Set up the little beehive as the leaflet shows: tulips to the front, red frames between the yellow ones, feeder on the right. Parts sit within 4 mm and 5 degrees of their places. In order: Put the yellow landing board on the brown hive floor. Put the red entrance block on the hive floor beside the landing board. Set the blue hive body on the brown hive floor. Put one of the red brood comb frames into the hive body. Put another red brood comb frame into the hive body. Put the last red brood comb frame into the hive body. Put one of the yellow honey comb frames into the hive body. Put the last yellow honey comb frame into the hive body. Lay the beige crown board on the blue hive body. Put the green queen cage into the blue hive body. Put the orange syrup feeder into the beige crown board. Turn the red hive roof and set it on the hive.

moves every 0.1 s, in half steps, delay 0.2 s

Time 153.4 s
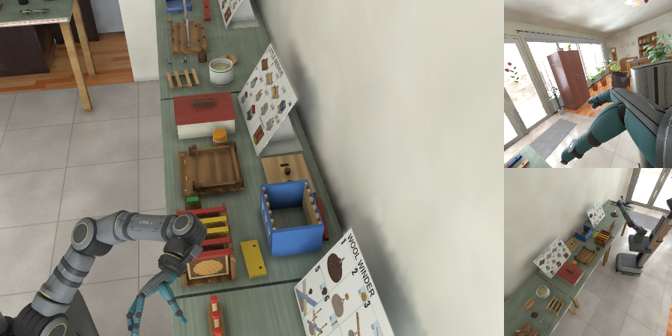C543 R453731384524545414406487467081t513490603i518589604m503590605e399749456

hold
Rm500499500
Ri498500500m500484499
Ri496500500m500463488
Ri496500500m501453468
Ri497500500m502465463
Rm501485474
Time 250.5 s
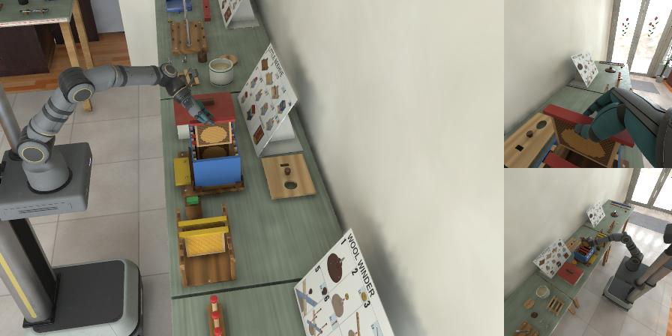C543 R466763595567573511516500401008t514526604i513554605m506537554e370708568

hold
R503500497499498504500
R503504497499496507500
R503518497
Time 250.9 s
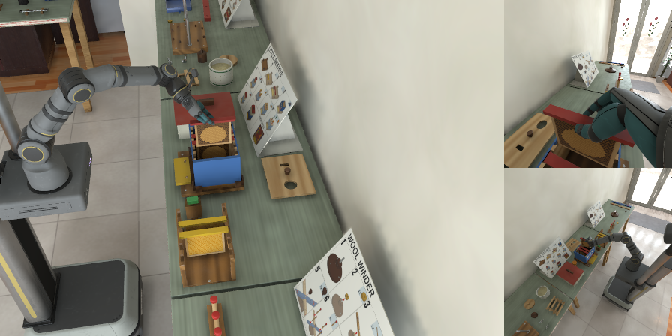C543 R467763595567573511516500401008t514526604i513554605m506537554e370709568

R501534496
R500560497
R499580499e526524501
R500594500
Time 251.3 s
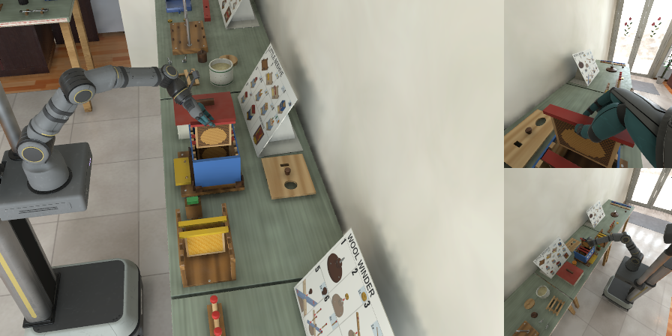C543 R467766594565575512518500402008t514526604i513554605m506537554e371710568

R500600500
R499592499
R499580499
R499560499
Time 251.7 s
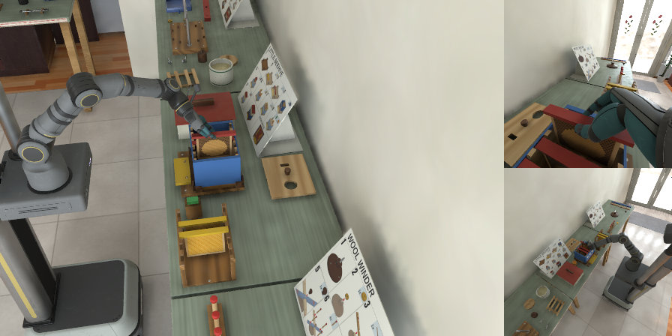C543 R467782594565575512518500402008t514526604i513554605m506537554e376715569

R499544499
R499526499
hold
hold
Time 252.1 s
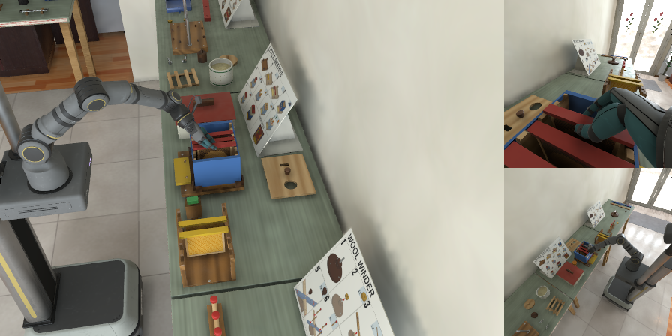C543 R467792594565575512518500402007t514526604i513554605m506537554e379719570

hold
Rt500504499i500495499
Rt500501500i500498500
Rt500499500i500501500
Rt500499500
Rt500498500i500502500
Rt500498500
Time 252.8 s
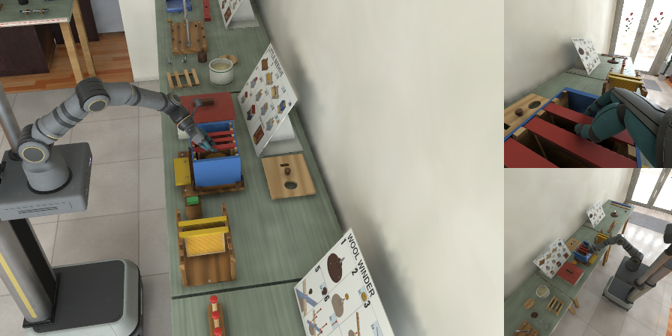C543 R467793594565575512518500402009t514525604i513556606m506537554e379719570

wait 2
R501496499
R501478496
R501460487t500498500
R499454456m500500503
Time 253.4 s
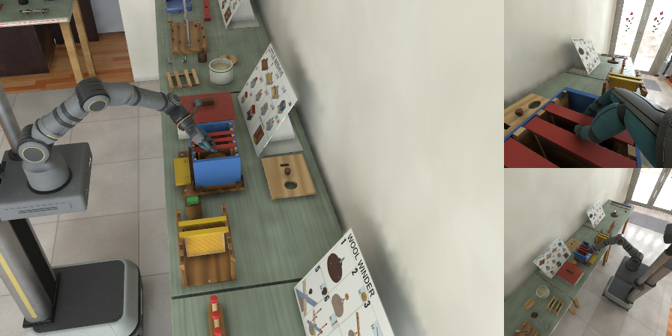C543 R467793594565575512518500402011t514524604i513558606m506537554e379719570

R495460424t499498500m500500505
R495474391500502500500m500499506
R493486371
R491496362m500499503
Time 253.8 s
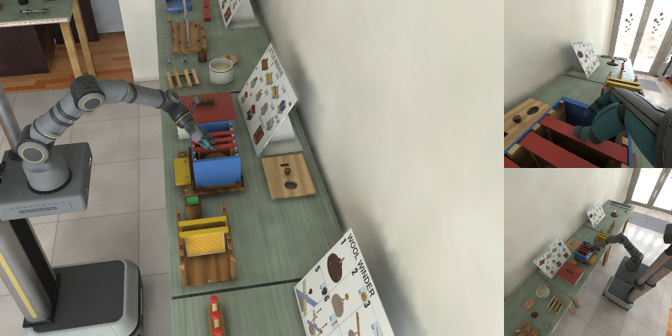C543 R466786587565575512518500402013t513522604i513558606m506537558e374712565

R491502359m500500502
R491506359501500499500
R493508357
R491510359500502497500
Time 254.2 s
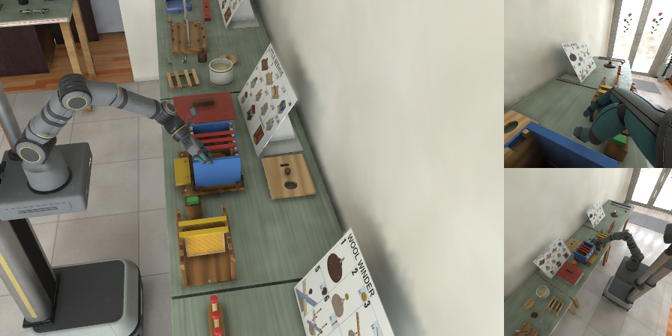C543 R465785564565575511517500401013t513521604i513558606m506536561e369707557

R491510359
R493510360
R493510360
R492514364
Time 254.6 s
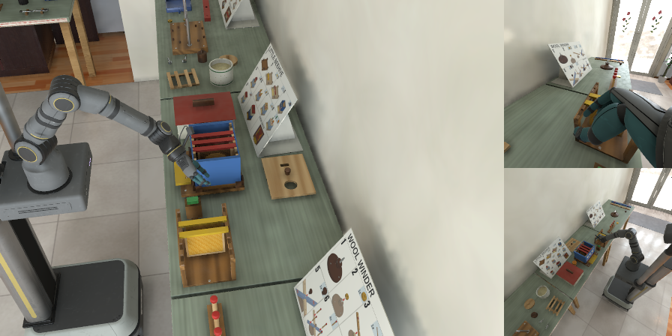C543 R464787541566574511517500401013t513521604i513558606m506536562e366705550

R492516370501502499500e500510452
R493520384
R494524401
R495532427
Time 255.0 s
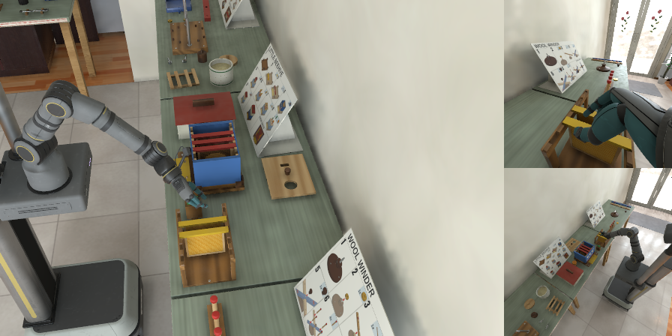C543 R463789518567574511516500401013t513521604i513558606m506536562e366707543

R497534449
R498526472
hold
hold
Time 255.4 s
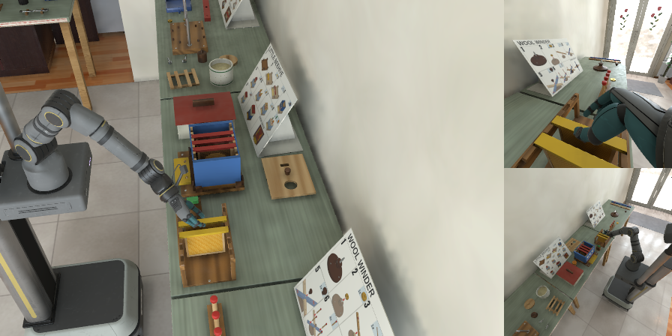C543 R462795506567574511516501401013t513521604i513558606m506536562e368710538

hold
R500500500
hold
R501510499t500498501i500502500
R503528500499498499500
R503542500t500498500
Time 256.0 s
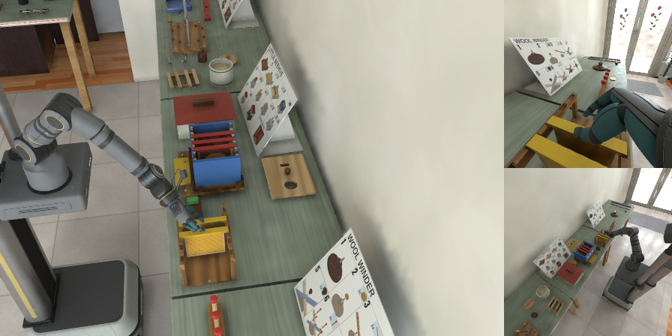C543 R462796505567573511516500401013t513521604i513558606m506536562e368710537

R503546500
R500536500
R500520500
hold
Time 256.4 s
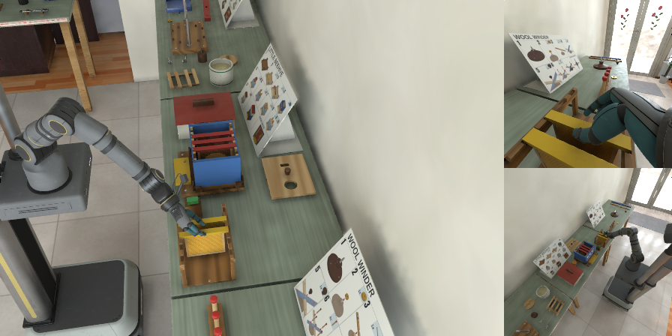C543 R462802505567573511516500401016t513519604i513560606m506536562e371714535

hold
hold
Rt500505500i500493499
hold
Ri500494500
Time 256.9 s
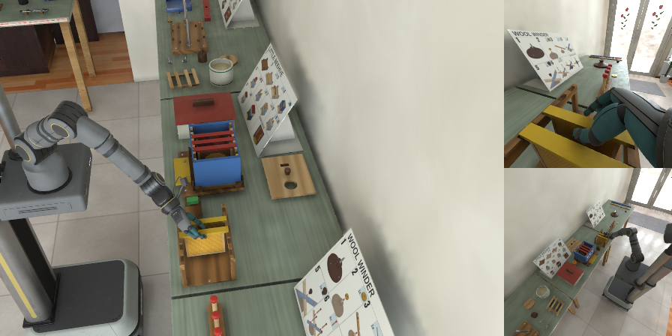C543 R462804505567573511516500401016t513519604i513559606m506536562e371715534

Rt500504500i500499500
Ri500501500
Rt500500499i500497499
Rt500503499i501492498m500500499
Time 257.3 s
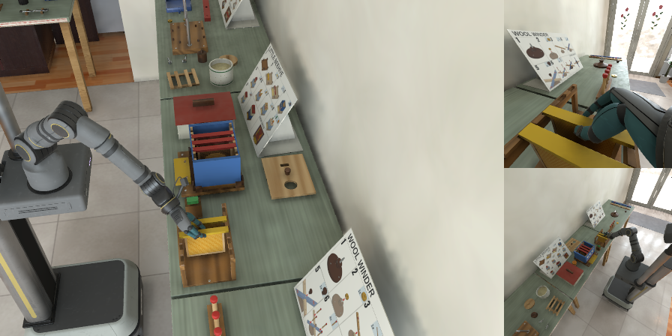C543 R462804505567573511516500401009t513524604i513554605m506536562e371715534

Rt500505499i501491498m500500497
R500488500
R500470500i501494499m500500497
R501442501m500500497
R500414500t502506498
R500392500m500500497
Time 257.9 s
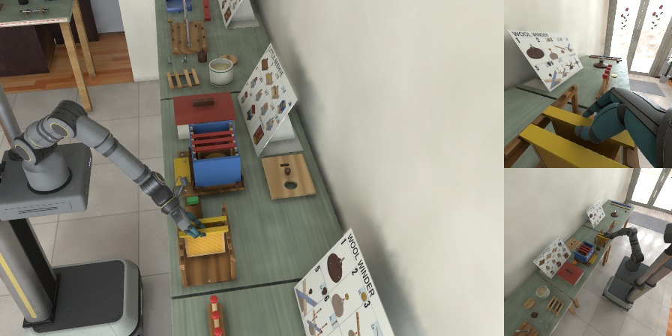C543 R462801505567573511516500401008t512523604i513552605m506536558e370713536

R500376500
R499370510e447452539
R500374527t501506499m500501499e445458532
R501394557
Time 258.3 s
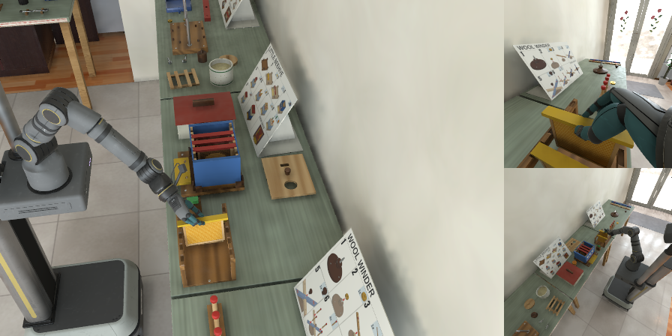C543 R462784505567573511516500401008t513524604i513552606m506536555e362704543

R501424589
R500450618
R501470632
R500480636
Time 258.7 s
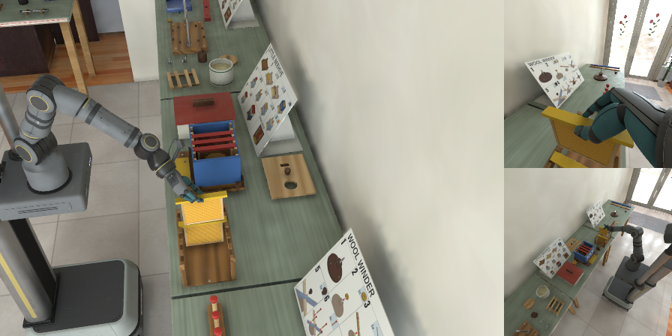C543 R462767515568573511516500401009t513524604i513552606m506537554e355699548

R500484636
R501486637
R501488637
R501488637
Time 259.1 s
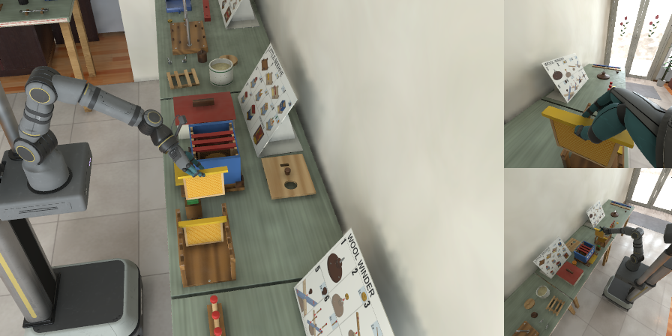C543 R462763538568573511516500401009t513524604i513552606m506537554e354698554

R500488636
R500488636
R500486636
R500488636
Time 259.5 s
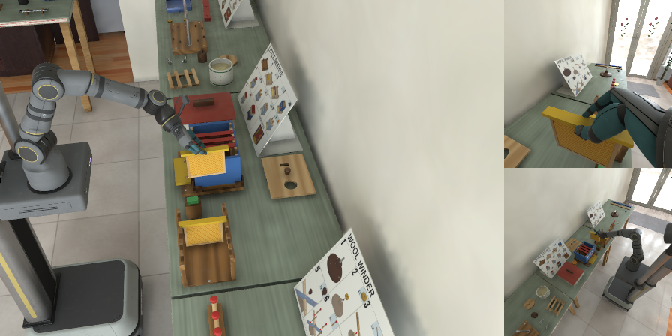C543 R462761561567573511516499401009t513524604i513552606m506537554e357699559

R501486637
R500488636
R500488636
R500490633
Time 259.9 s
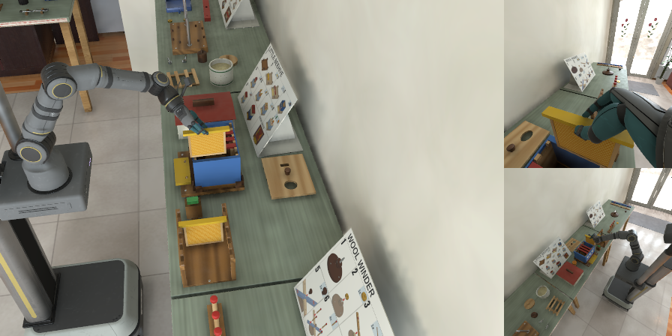C543 R462759584567573511516500401009t513524604i513552606m506537554e363703565

R501494629
R500498618
R499506603
R501514584
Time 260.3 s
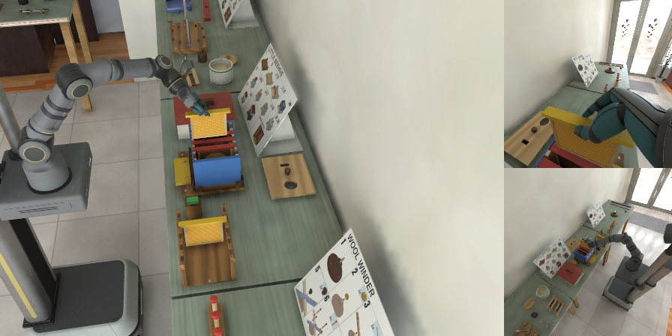C543 R462758606567573511516500401009t513524604i513552606m506537554e370710575

R500524561
R501524538
hold
R500506506
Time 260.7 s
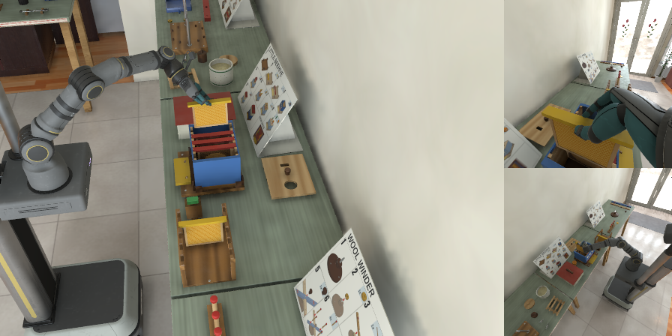C543 R462761620567573511516499401009t513524604i513552606m506537554e373718583

hold
hold
hold
hold
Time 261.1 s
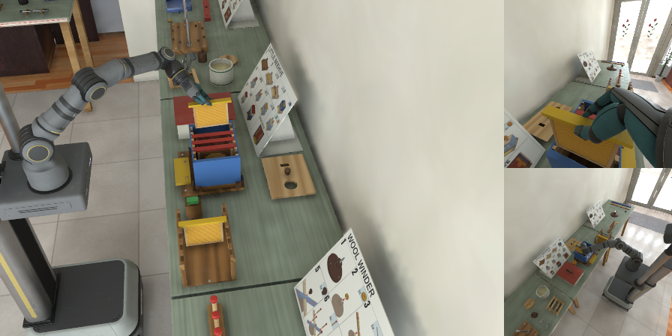C543 R462763622567573511516499401009t513524604i513552606m506537554e374718584

hold
hold
R498496496
hold
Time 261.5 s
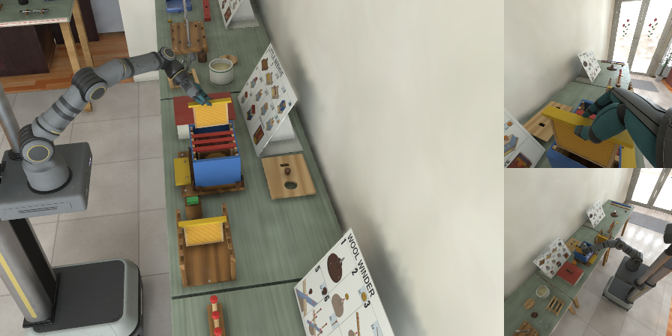C543 R462763622567573511516499401009t513524604i513552606m506537554e374718584

hold
R500498497
hold
hold
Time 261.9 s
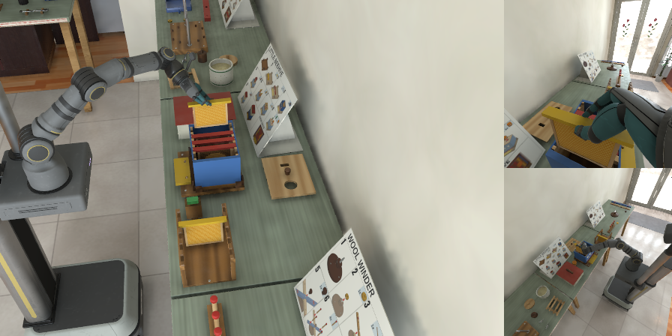C543 R462762622567573511516500401009t513524604i513552606m506537554e373718584

R501500496500504500500
R500504494501506501500
R500518494
R498532496
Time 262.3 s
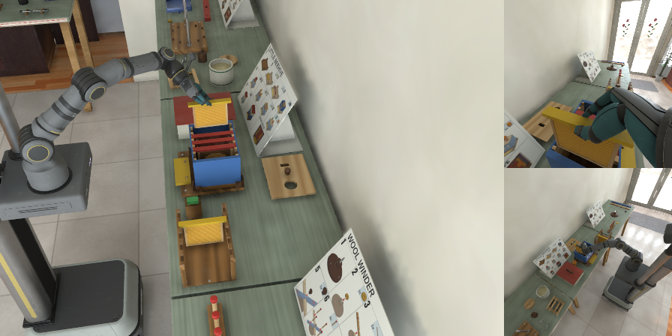C543 R462763621567573510516500401009t513524604i513552606m506537554e374719584

R498556496
R500576497
R500592497
R500596497
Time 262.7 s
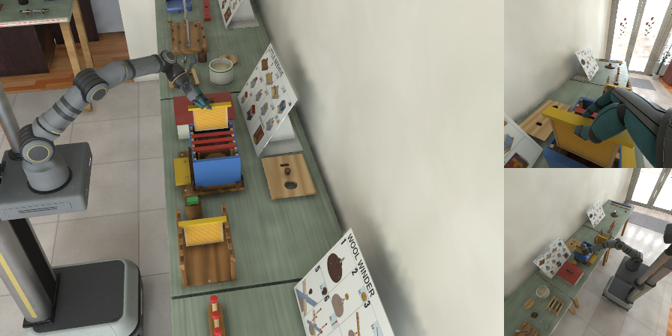C543 R462769621567573509514500401009t513524604i513552606m506537554e375721584

R500590497
R499578499
R499558499
R499542499
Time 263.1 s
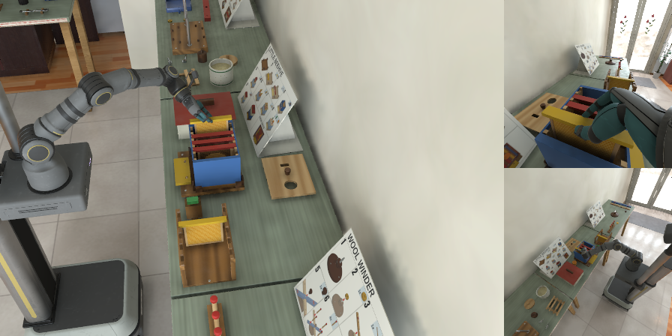C543 R462785621567573509514500401009t513524604i513552606m506537554e378726586

R500524497
hold
hold
hold
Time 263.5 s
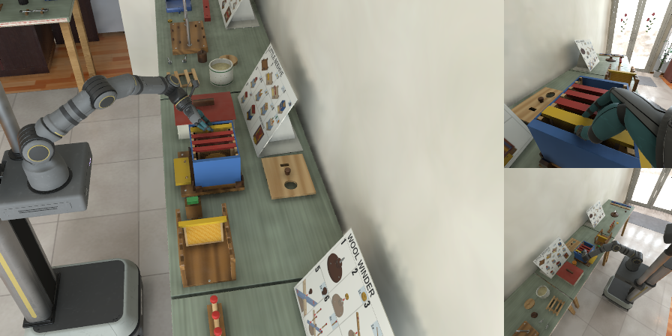C543 R462792621567573509514500401008t513524604i513553606m506537554e379728587

R500500500
hold
Rt500503499i500497499
Rt500499500i500499500
Ri500501500
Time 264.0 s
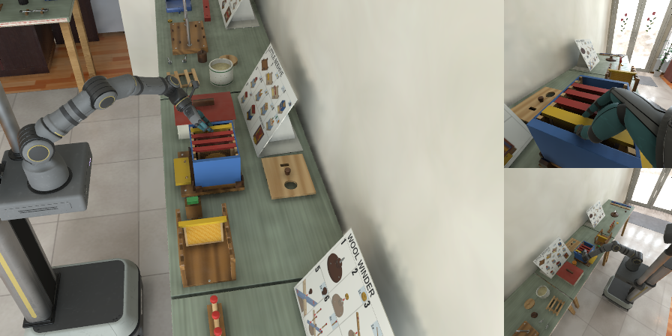C543 R462792621567573510514500401008t513525604i513553606m506537554e379728587

Rt500497500i500501500
Rt500496500i500502499
Rt500495500i500502499
Rt500495501i500502500
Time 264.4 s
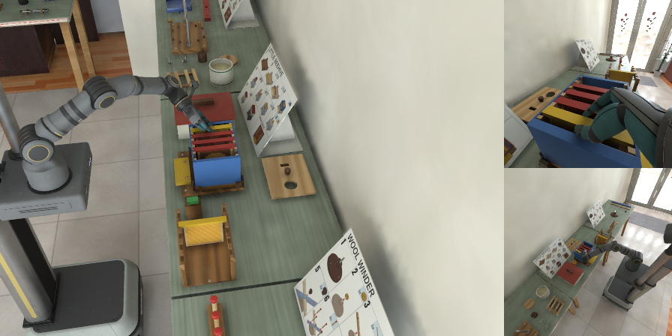C543 R462792621567573510514500401009t514525604i513555606m506537554e379728587

Rt499494501
R500488500t499494501
R500468497t499493501
R499456477t499493501
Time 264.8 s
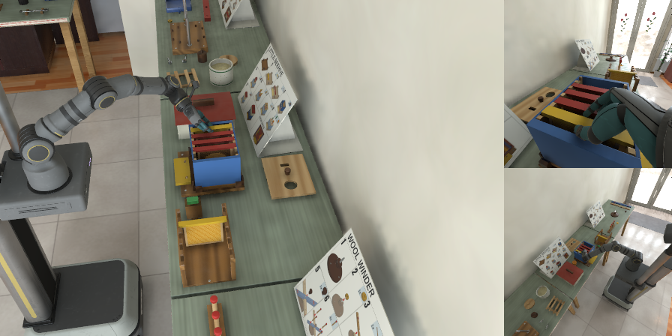C543 R462792621567573510514500401011t514524604i513556605m506537554e379728587

R499454441t500496500i500502500m500500501
R500466401t500502500i500501500m500499504
R498480373500500500500t500504500m500499506
R498492360
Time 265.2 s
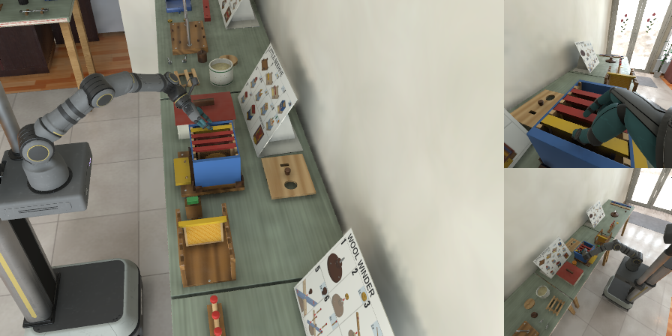C543 R462786616567573510514500401018t513517604i513558606m506537555e377721581

R495500354m500500502
R497506353m499500502
R497508353499498501500
R497510353
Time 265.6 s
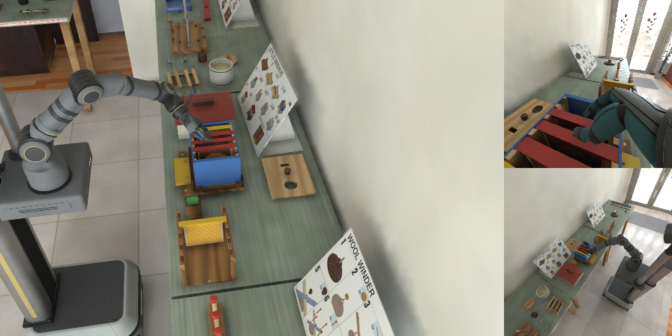C543 R462784593568573510515500401014t513521605i513558606m506536560e372711569

R498510354m500501501
R497510353500500500500
R497508353
R497508353
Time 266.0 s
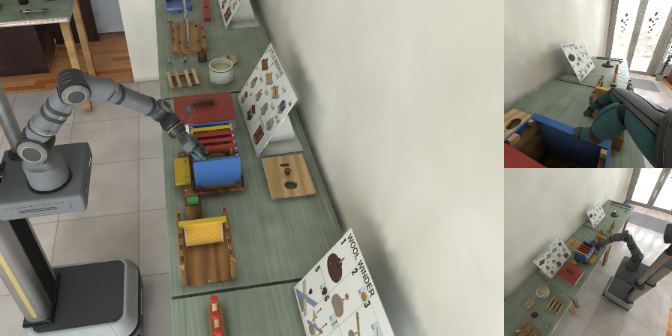C543 R462786569567573511516500401014t513521605i513558606m505536562e368706561

R497510353
R497510356500498500500
R497514361
R498518373
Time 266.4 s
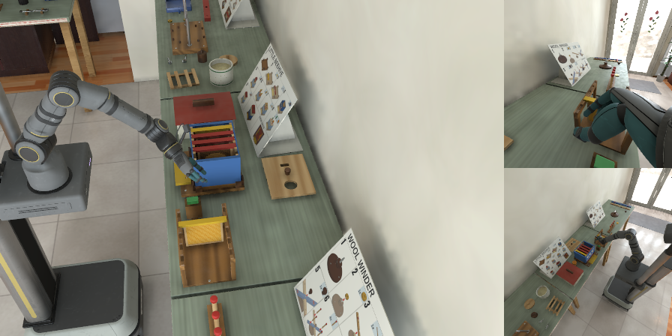C543 R461788544567573511516500401014t513521605i513558606m505537562e365704554

R497524385
R499530408e513518458
R499534432
R499532456
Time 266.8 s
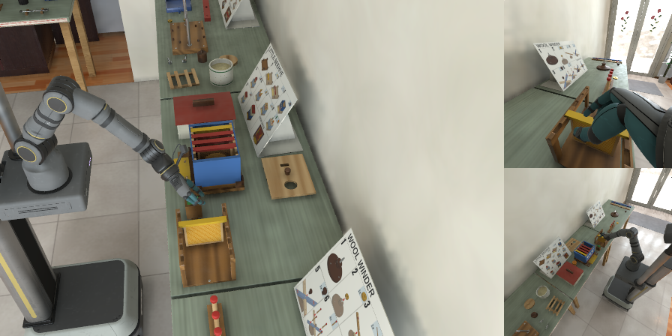C543 R461791523567573511517500401014t513521605i513558606m505537562e366706548

R500520479
hold
hold
hold
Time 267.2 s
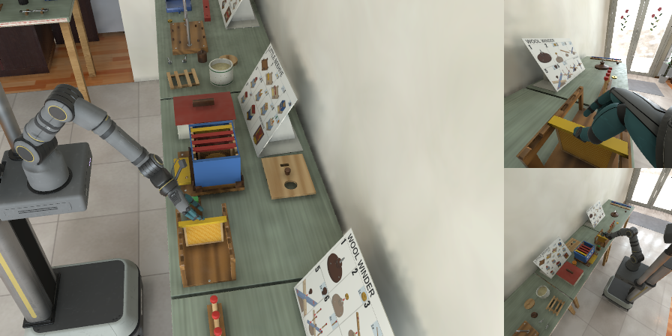C543 R461796516567573511517500401014t513521605i513558606m505537562e368708544

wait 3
R501500501
hold
hold
R500518500t500498500i500502500
R497536500
R499546499
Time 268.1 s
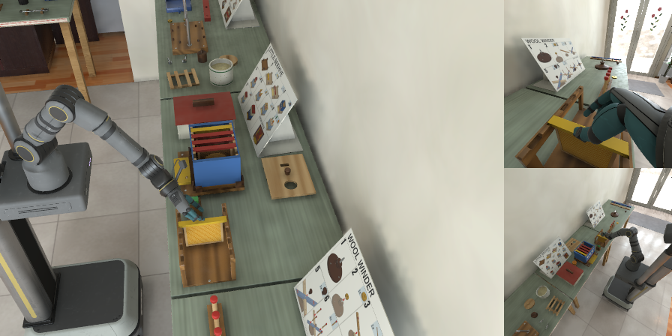C543 R461796516567573511516500401015t513521605i513558606m505537562e368708544

R500542500
R500528500
R500514500
hold
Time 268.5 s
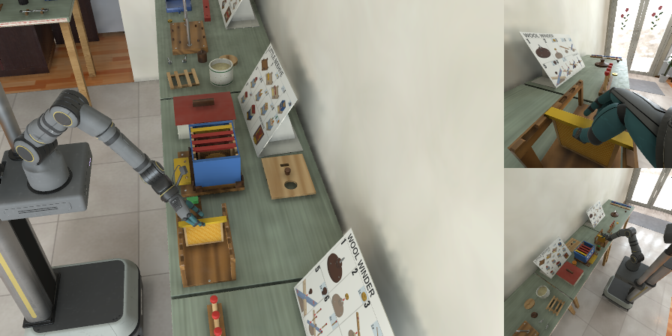C543 R460803516567573511516500401017t513519605i513560606m505537562e372712542

hold
Rt500504500i500496500
Rt500506500i500494500
Rt500506500i500494500
Rt500505500
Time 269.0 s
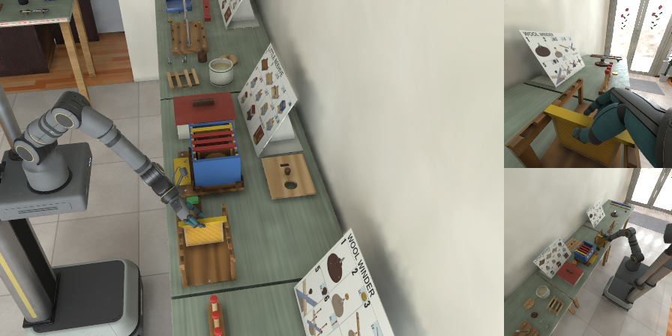C543 R460804516567573511516500401014t513521605i513558606m505537562e372712542

Rt500505500i500499500
Rt500502499i500495499
Rt500505498i501491498m500500499
Rt500506498i501490497m500500497
R500496500t500507498
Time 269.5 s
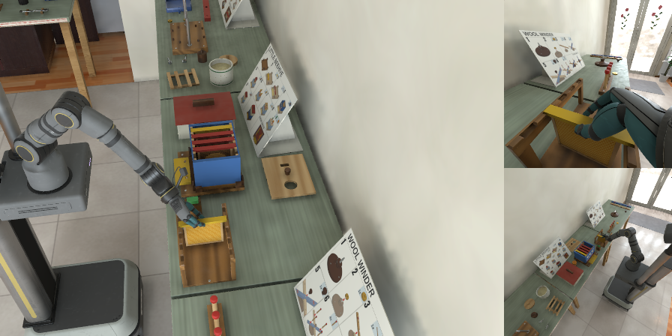C543 R460804516567573511516500401008t513525604i513554606m505537562e372712542

R500480500m500500497
R500456500m500500497
R500426500t501507498
R500404500
R500384500i501492498m500500498
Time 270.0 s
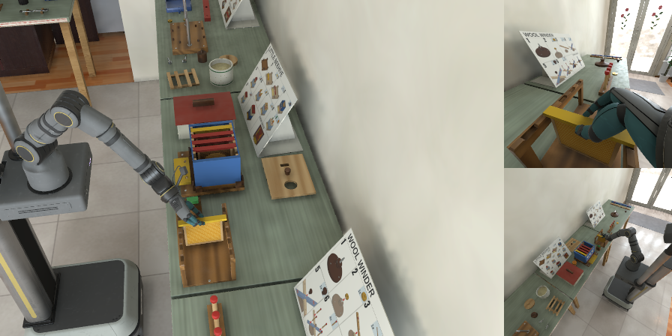C543 R461800516567573511516500401008t512525604i513553605m505537558e369709544

R500372503
R501370517
R505378537m500500498
R509404569
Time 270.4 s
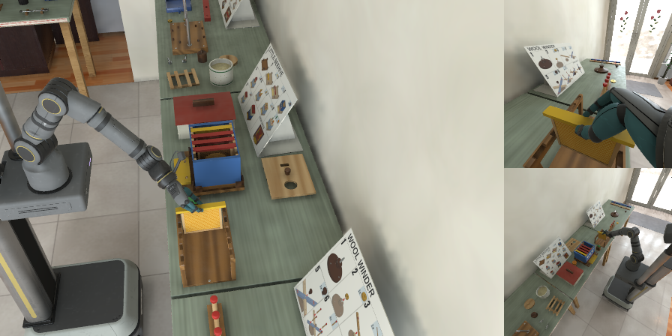C543 R460781516567573511516500401008t512525604i513553605m505537556e359701549

R512432598
R515454622
R515466631
R515474634
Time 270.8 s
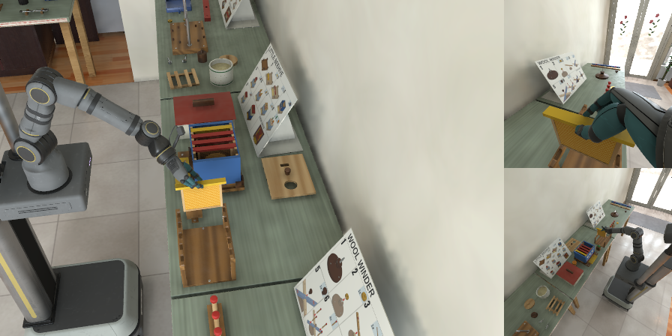C543 R462765528567573511516500401008t512525604i513553605m505537554e354698554

R515478634
R517480635
R517480635
R515482631
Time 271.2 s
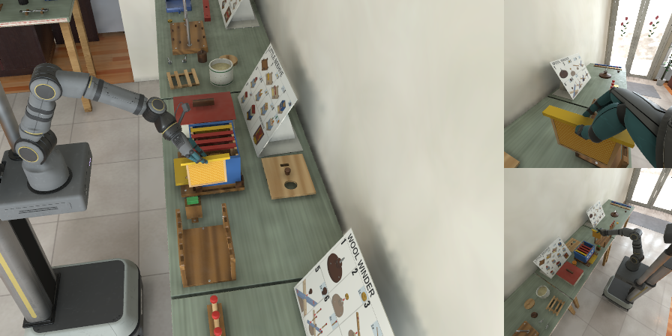C543 R464761551567573511516500401008t512525604i513553605m505537554e356699558

R513488624
R512496610
R512504596t502508498
R509516572
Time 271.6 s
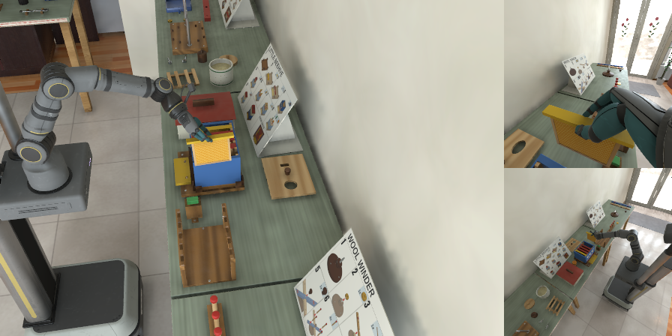C543 R467759572567573511516500401008t512525604i513553605m505537554e362702563

R506524551
R503520527
R501510511
hold
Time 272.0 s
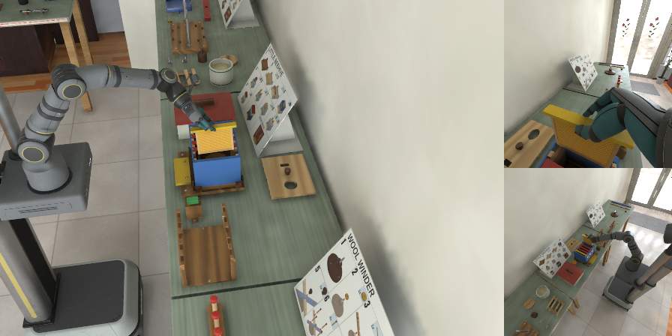C543 R468761585567573511516500401008t513525604i513553605m505537554e366706567

R500498500
hold
hold
R500500497
